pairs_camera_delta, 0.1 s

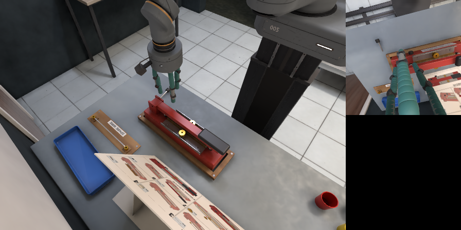R -10 -85 731, 7 56 83, 97 15 -18, 59. Base. Camera 665, -3 -59 -80

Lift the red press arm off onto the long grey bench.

position x=+4 y=+35 z=-41 rotation rx=-1.6 ry=-0.6 rz=+0.5 | base forward=+0 left=+0 turn_left=+0.0
